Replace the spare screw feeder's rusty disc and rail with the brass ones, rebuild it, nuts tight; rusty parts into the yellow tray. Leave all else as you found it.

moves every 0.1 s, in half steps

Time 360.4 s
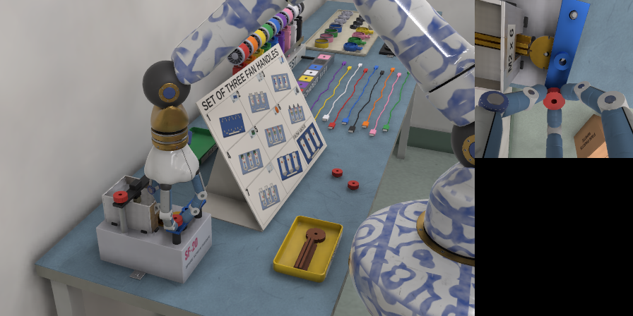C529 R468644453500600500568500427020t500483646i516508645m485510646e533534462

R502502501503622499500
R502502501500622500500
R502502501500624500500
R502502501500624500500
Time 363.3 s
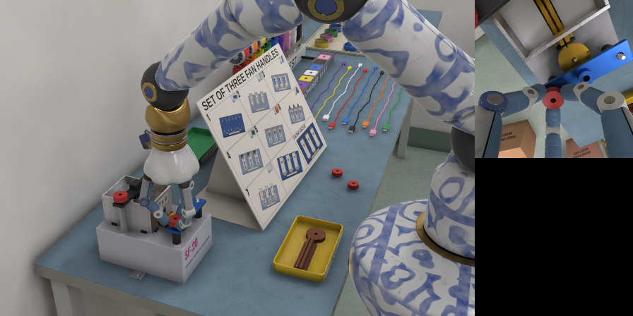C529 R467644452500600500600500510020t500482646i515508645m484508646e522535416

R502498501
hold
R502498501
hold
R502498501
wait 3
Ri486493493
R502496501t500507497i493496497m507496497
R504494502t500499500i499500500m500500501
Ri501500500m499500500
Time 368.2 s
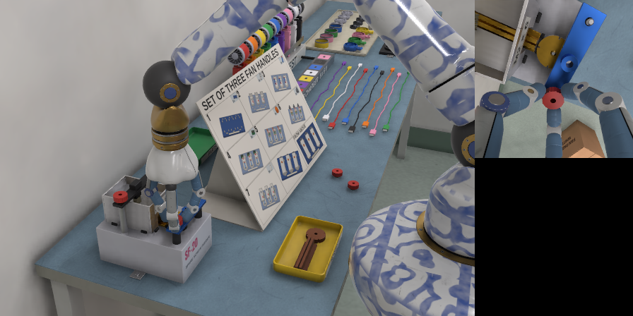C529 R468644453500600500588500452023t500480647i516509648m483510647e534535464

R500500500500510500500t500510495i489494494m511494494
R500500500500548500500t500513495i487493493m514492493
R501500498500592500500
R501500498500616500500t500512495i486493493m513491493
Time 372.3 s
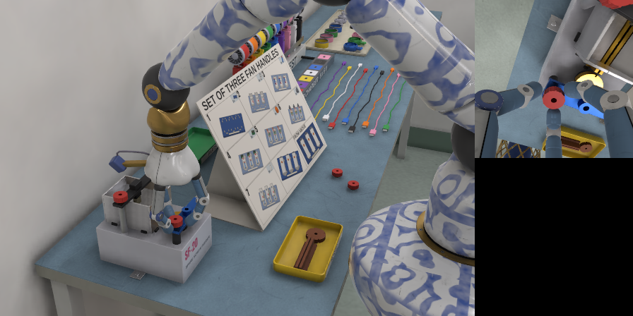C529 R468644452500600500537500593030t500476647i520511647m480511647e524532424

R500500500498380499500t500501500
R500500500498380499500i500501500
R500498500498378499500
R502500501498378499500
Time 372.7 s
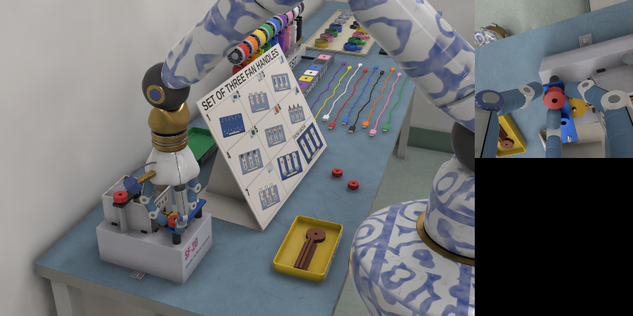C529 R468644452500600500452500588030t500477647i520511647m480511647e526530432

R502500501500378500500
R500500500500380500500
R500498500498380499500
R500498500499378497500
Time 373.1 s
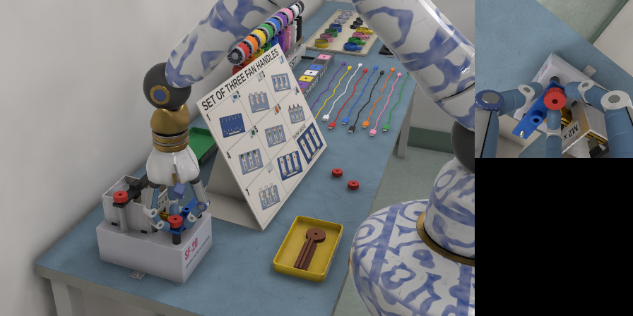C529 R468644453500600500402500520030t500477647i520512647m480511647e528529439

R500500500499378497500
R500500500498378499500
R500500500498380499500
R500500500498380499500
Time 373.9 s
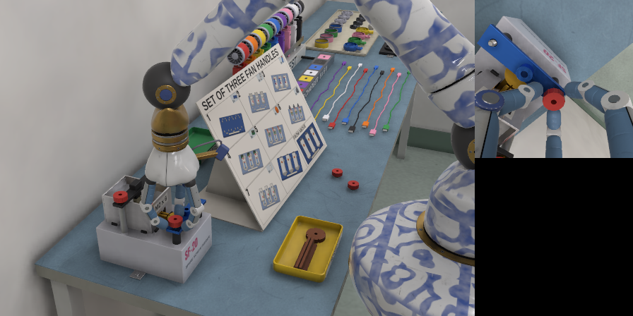C529 R468644453500600501498501400030t500477647i520512647m480511647e531532454

R500500500500380500500
R500498500498380499500
R500498500498378499500
R500500500498386499500
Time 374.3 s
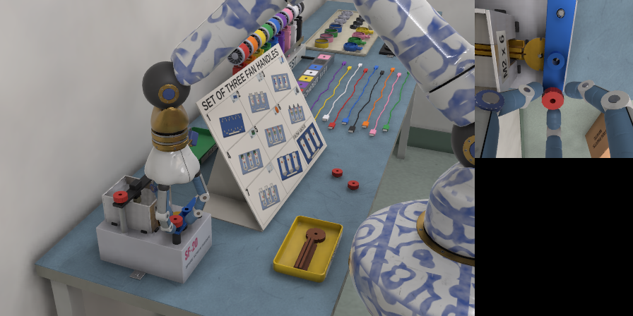C529 R468644453501600500575500434030t500477647i520512647m480511647e533535462

R500500500499426502500
hold
R501498498500496500500
R500500500
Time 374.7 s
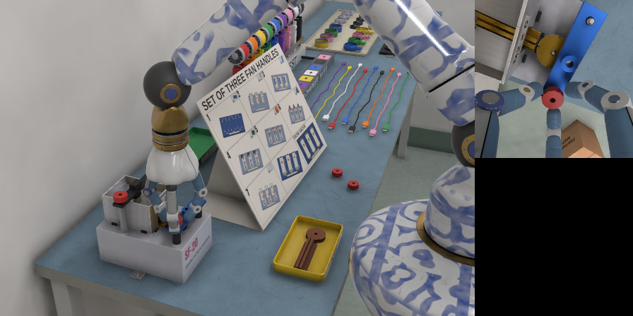C529 R468644453500600500588500452030t500477647i520512647m480511647e534536465

hold
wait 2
Rt500505500i495497500m505497500
hold
Rt500505500
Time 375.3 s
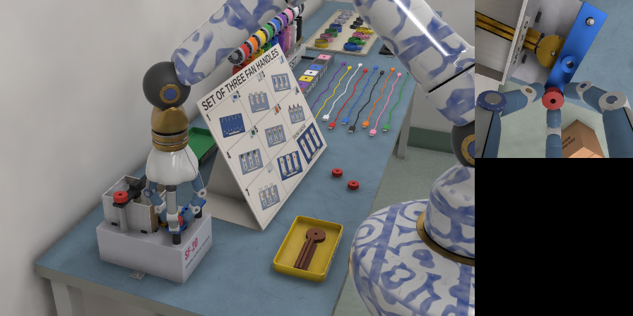C529 R468644453500600500588500452024t500480647i517510647m483510647e534536465

Rt500500499i495497500m501500500
R502500501500502500500t500505498i495497497m506497497
R502500501500510500500t500510495i488493493m512493493
R500500500500544500500t500512495i487493492m514492492
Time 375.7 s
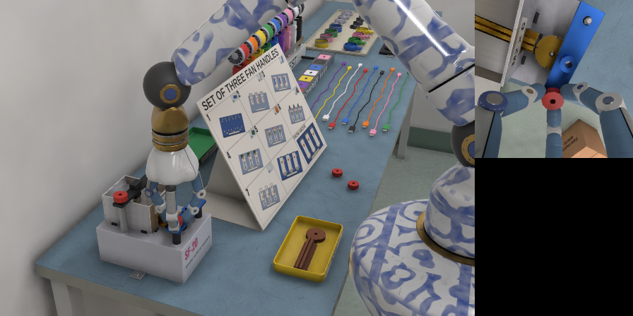C529 R468644453500600500585500447021t500481647i515508646m484509647e534536465

R500500500500584500500
R500498500502608501500t500512495m513491493
R500498500502612501500t500513495i486492492m515490492
R500498500500612500500t500514494i484491491m517489491
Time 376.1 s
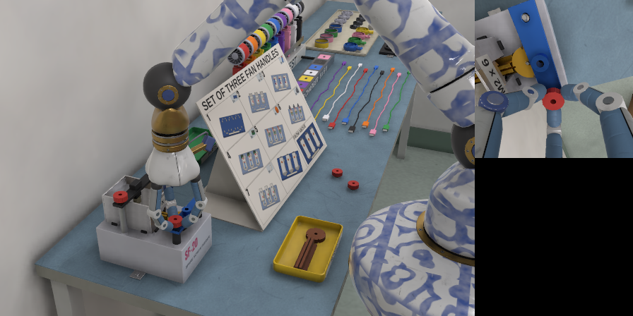C529 R468644453500600500526500403020t500482647i515509646m484509646e532533458

R502498501500612500500t500514493i483490490m518489490
R502500501500614500500
R502500501500614500500m518488489
R502498501500612500500
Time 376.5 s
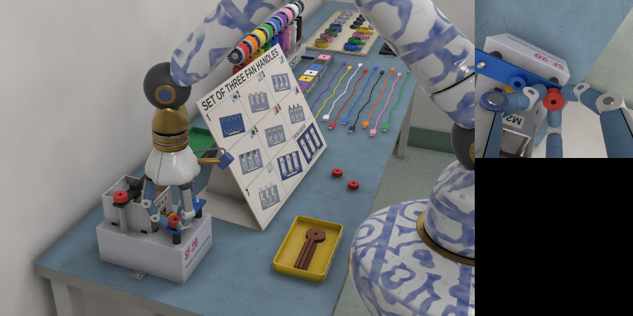C529 R468644453500600500447500415020t500482646i515509646m484510647e531531452

R500500500503612499500
R502500501503614499500
R502500501500614500500
R501500503500612500500
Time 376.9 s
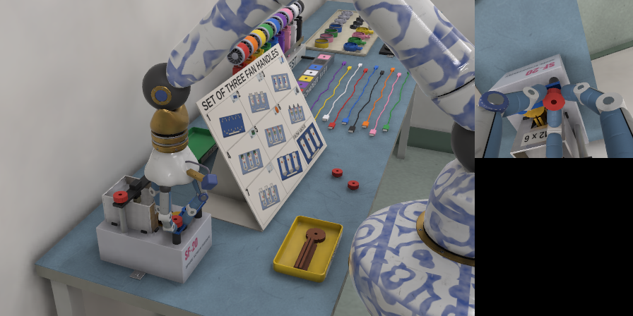C529 R468644452500600500402500480020t500483646i515509646m484510646e529530444

R501500503502612501500
R502500501502612501500
R502500501502614501500
R502500501500614500500
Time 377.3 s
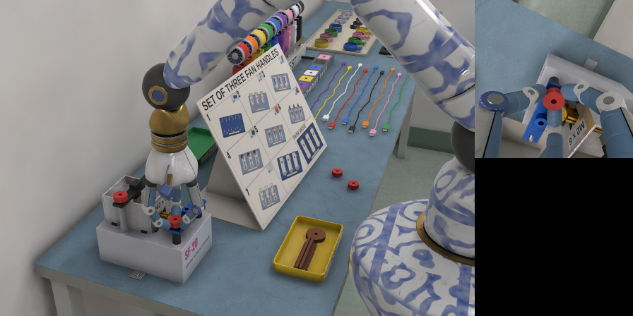C529 R467645452500600500418500558020t500482646i515509646m485510646e527530438

R504500502500612500500
R504500502502612501500i482490490m516487490
R504500502502612501500
R503500499502612501500
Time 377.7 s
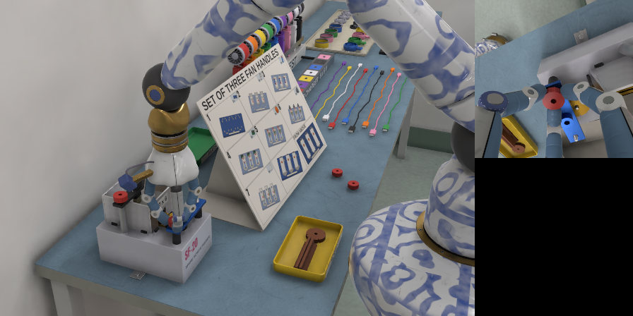C529 R467645453500600500485500599020t500482646i515508646m485509646e526530431

R503500499500612500500
R503500499500614500500
R503500499502614501500
R503500499502612501500
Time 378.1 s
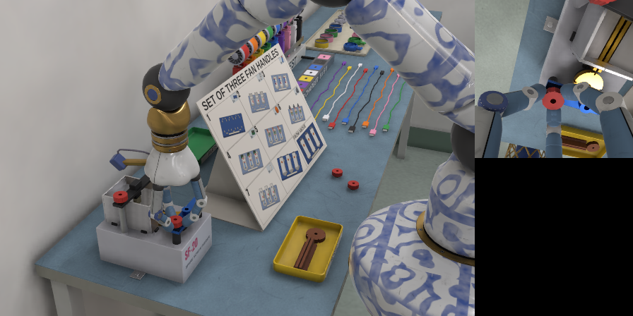C529 R467645452500600500562500579020t500482646i515508646m485509646e524532424

R503500499502612501500
R502500501500612500500
R501500498500606500500
R500500500502568501500i482492490
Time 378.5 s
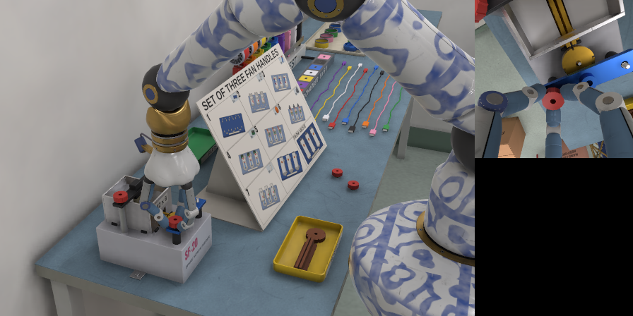C529 R467645452500600500599500514020t500481646i515508646m484508646e522535417

R500498500502526501500
Rt500512495i485493492m514490492
hold
Rt500509496i489494494m511492494
Rt500503498i496498498m504497498
Rt500499500i501500500m500501500
Rt500499500i501501500m499501500
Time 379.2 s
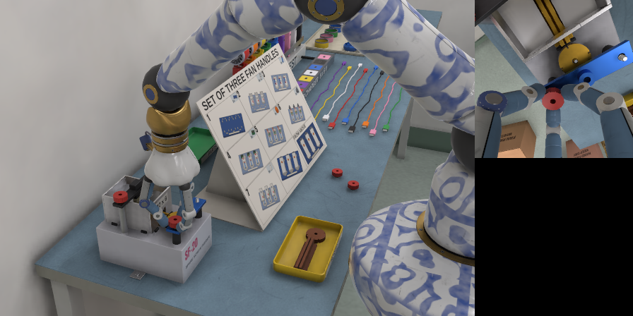C529 R467645452500600500599500510022t500480646i515509647m483509647e522535416

R501500498500492500500t500498500i501501500m499501500
R500500500499452497500t500498500i502501500m498501500
R502500501499408497500t500498500
R502500501498384499500
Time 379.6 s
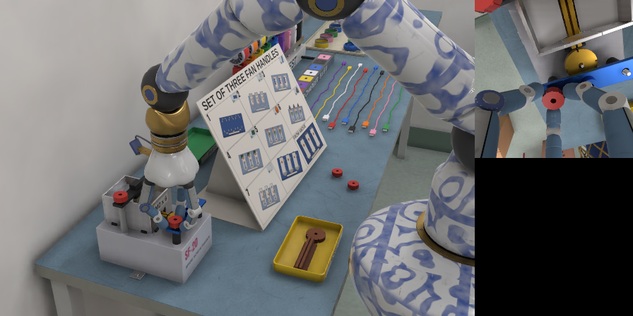C529 R468645452501600500591499542027t500478647i517511647m481510647e523534419

R500500500498378499500i502501500
R500500500498378499500
R499498502498378499500m499501500
R502498501498380499500i501500500
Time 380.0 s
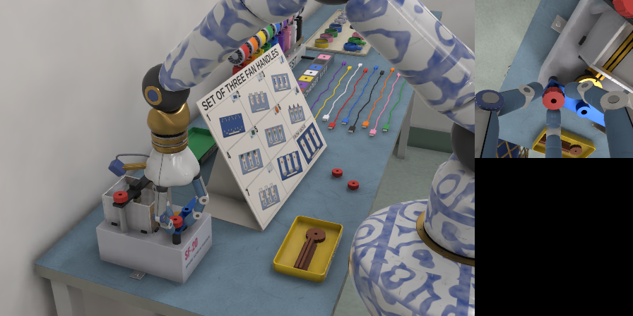C529 R468645452500600500537500593029t500477647i519512647m481511647e525531426

R500500500498380499500
R500500500498378499500
R500500500498378499500
R500500500498378499500
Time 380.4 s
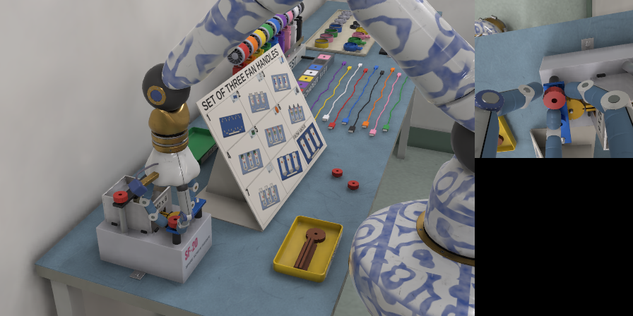C529 R468645453500600500443500582030t500477647i520511647m480511647e527530434

R500500500498380499500
R500498500500378500500
R502498501500378500500
R502500501498378499500
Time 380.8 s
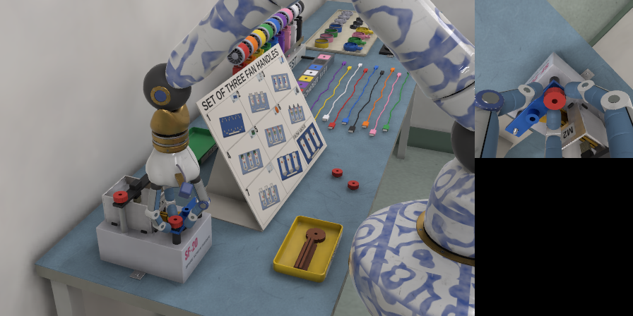C529 R468645453500600501400500508030t500477647i520511647m480512647e529530441

R500500500499380497500
R500500500499380497500
R500500500498380499500
R500500500498378499500
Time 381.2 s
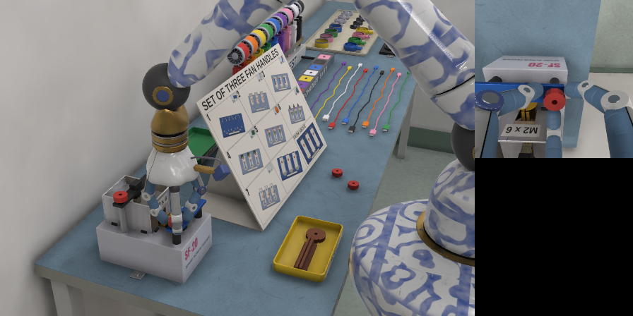C529 R468645453500600500429500429030t500477647i520511647m480512647e530531449

R500500500500378500500
R500498500500378500500
R500498500498378499500
R500500500498380499500
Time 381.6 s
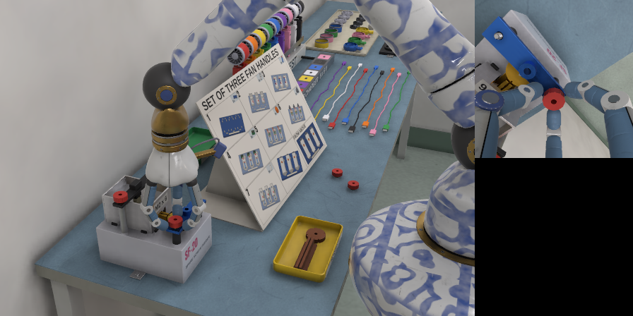C529 R468644453500600500510500400030t500477647i520511647m480512647e532533456

R500500500500380500500
R500500500500378500500
R503500499498386499500
R502500501498428499500
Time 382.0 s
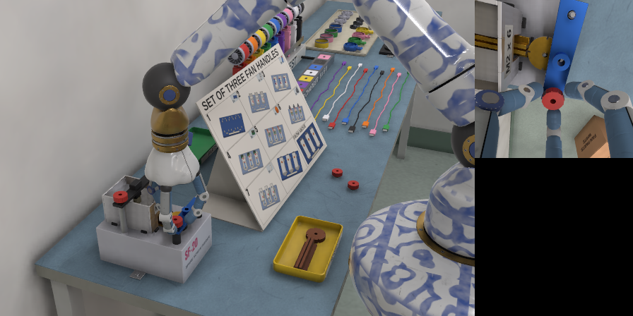C529 R468644453500600501576500434030t500477647i520511647m480512647e533536464

R500500500499472502500
hold
R500500500500500500500
hold
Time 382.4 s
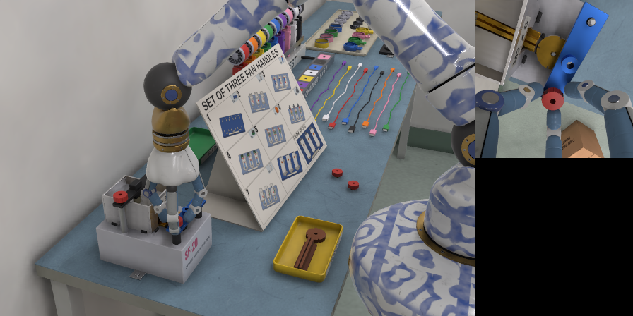C529 R468644453500600500588500453030t500477647i520511647m480512647e534536465

hold
Rt500503500i497498500m503498500
Rt500505500i495497500m505497500
Rt500505500
R500498500500502500500t500501500i495497500m505497500
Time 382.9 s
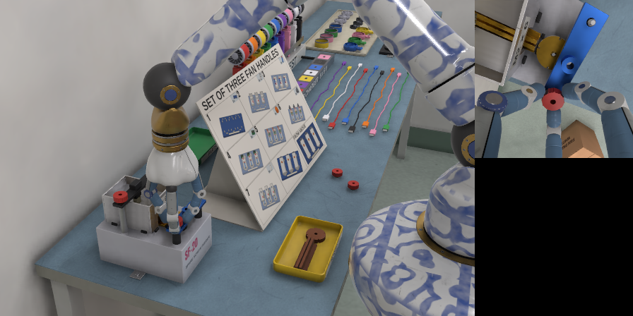C529 R468645453500600500588500453023t500480647i516509647m482510647e534536465

Rt500502499i498499499m502499499
R500500500500508500500t500507497i492495496m509495496
R500500500500544500500t500513494i486492491m515491491
R500500500500584500500t500516493i482490489m519488489
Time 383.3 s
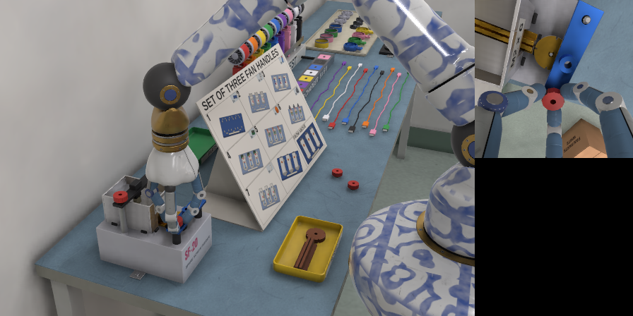C529 R468645453500600500581500442021t500481647i515508647m484510647e533536464

R501500498500608500500t500513494i484492491m516489490
R500500500502612501500t500514493i483491490m518488489
R500498500502612501500
R500498500500614500500
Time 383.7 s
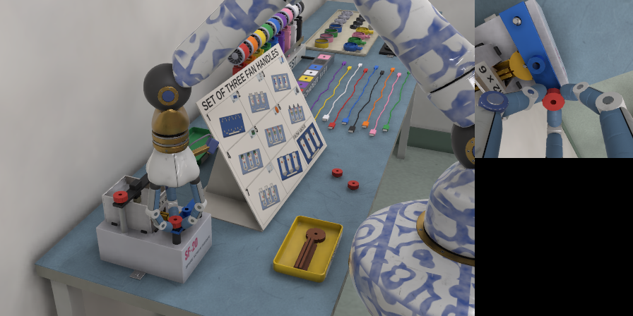C529 R468645453500600500516500401020t500482646i515508646m484510647e532533457

R500500500500614500500
R502500501500612500500
R502500501500612500500
R501500503500614500500
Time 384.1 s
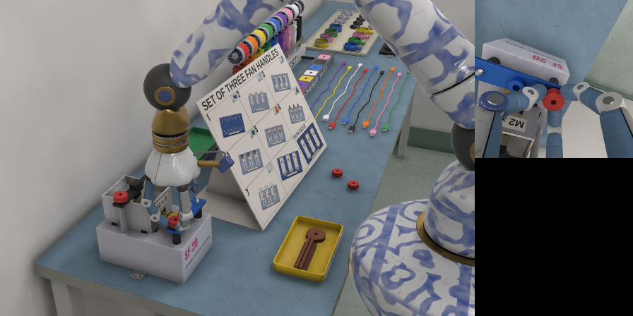C529 R468645453500600500439500420020t500482646i515508646m484510647e530531450

R502500501503614499500
R502500501503612499500t500513494i482491490m517487489
R502500501500612500500
R502500501500614500500
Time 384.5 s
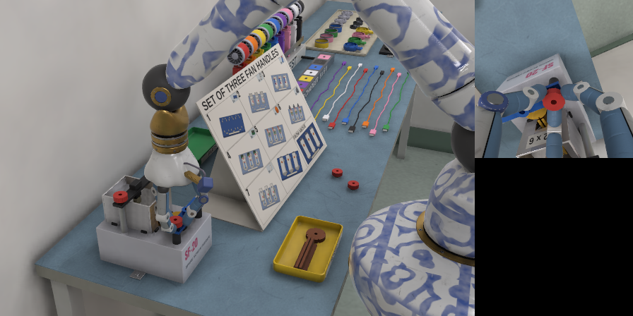C529 R467645452500600500401500489020t500482646i515509646m484510647e529530443

R501500503502614501500
R502500501502612501500
R504500502502612501500
R504500502500612500500
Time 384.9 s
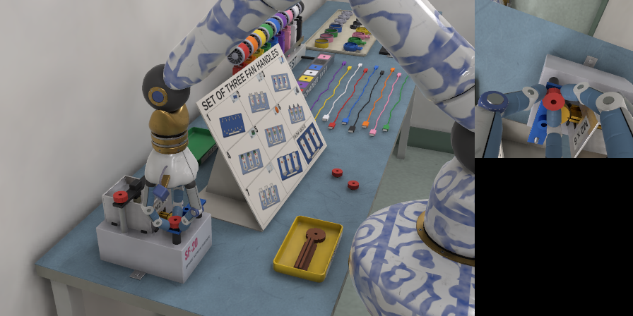C529 R467645452500600500424500565020t500482646i515509646m485509646e527530436

R504500502500614500500
R504500502500614500500
R504500502502612501500
R504500502502612501500
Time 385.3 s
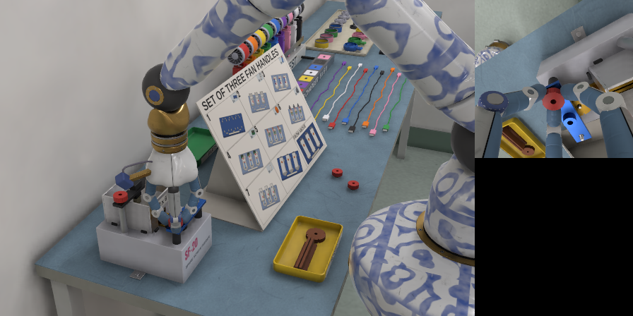C529 R467645453500600500495500600020t500482646i515508646m485509646e525531429

R503500499502612501500
R503500499500614500500
R503500499500614500500
R503500499502612501500
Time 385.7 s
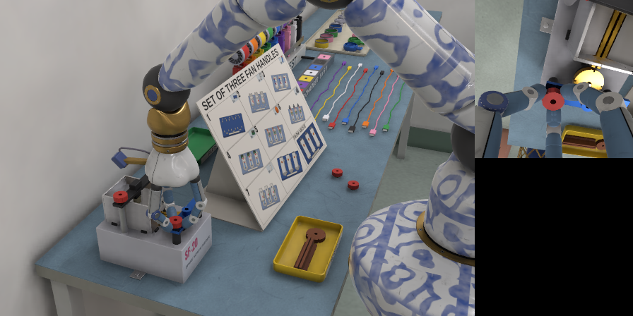C529 R467645452500600500570501572020t500482646i515508646m484509646e523533422

R503500499503612499500
R503500499500606500500
R502500501500568500500
hold
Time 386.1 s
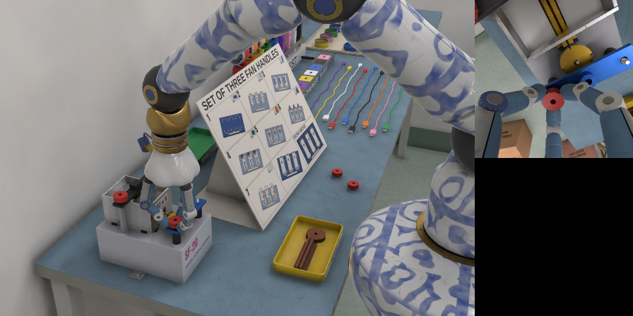C529 R467645452500600500599500514020t500482646i515508646m484509646e522535416

hold
R501500498500500500500
hold
Rt500511495i487493493m513491493
Rt500504499i495498498m504497498
Rt500499500i501500500m499500500
Rt500499500i501501500m499501500
R500500500501492498500t500498500i501501500m499501500
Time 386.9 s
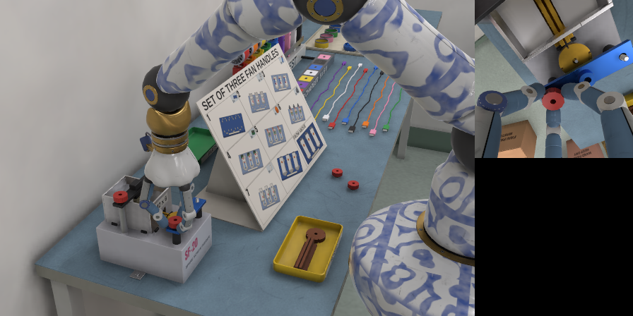C529 R467645452500600500600500510023t500480647i517509647m483509647e522535416

R500500500501452498500t500498500i501501500m498501500
R500500500498410499500i502501500
R502498501498388499500
R499498502498384499500i501500499
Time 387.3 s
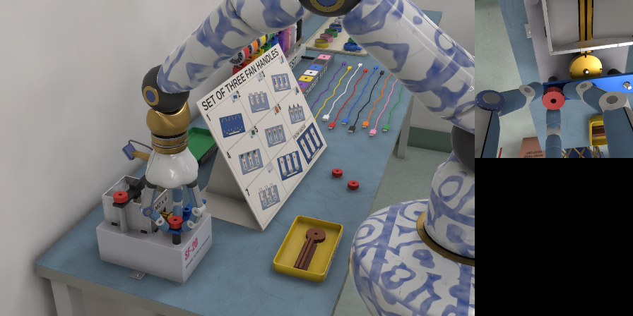C529 R468645452500600500581500559027t500478647i518511647m481510647e523533420

R500500500498382499500i501501500m499501500
R500500500498382499500i501501500
R502500501498382499500
R502500501498384499500
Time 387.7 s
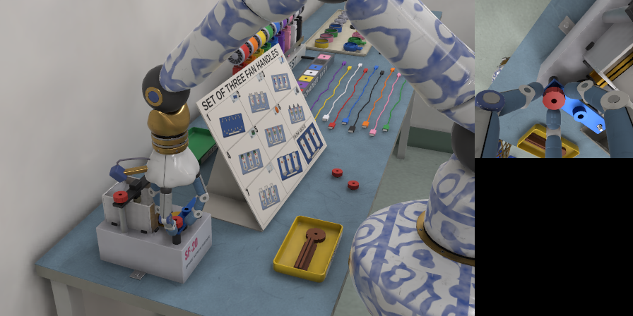C529 R468645452500600500509500600029t500478647i519511646m480511647e525531428

R500500500498384499500t500499500i501500500
R499500502500382500500
R497500501498382499500m502503500
R500500500498382499500
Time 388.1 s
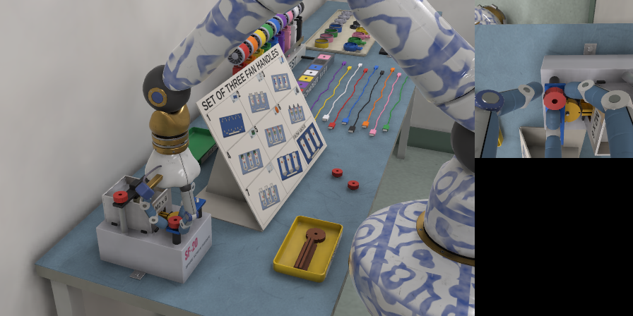C529 R468645453500600501432500573030t500477647i520511646m480511647e527530435

R500500500498384499500
R502500501498384499500
R500500500498382499500
R500500500498382499500
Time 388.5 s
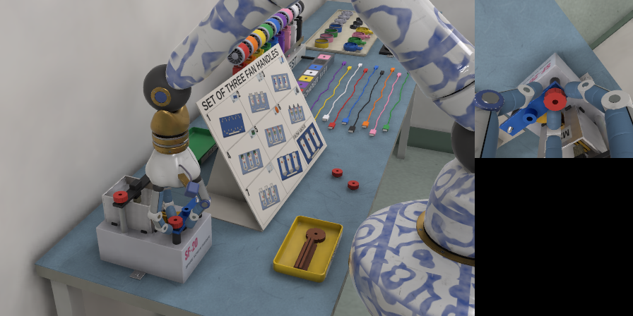C529 R468645453500600500400500497030t500477647i520511646m480512647e528530442

R500500500500382500500
R500500500500384500500
R500500500498384499500
R500500500499382497500
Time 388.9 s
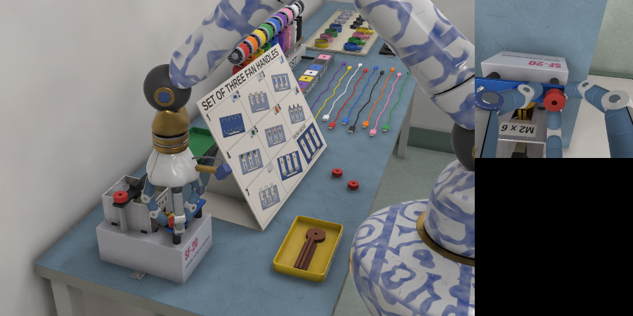C529 R468645453500600500428500431030t500477647i520511646m480512647e530531450

R500500500500382500500
R500500500500384500500
R500500500498384499500
R500500500498390499500
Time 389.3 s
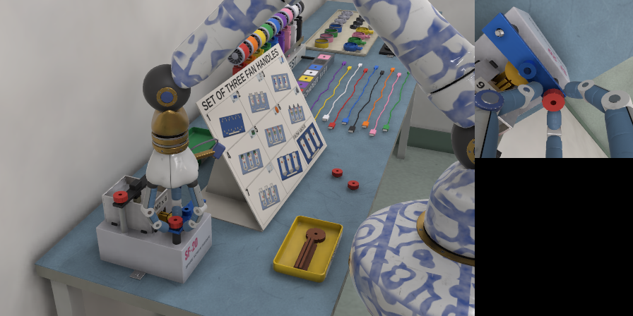C529 R468645453500600500514500401030t500477647i520511646m480512647e531533457

R500500500500428500500
hold
hold
hold
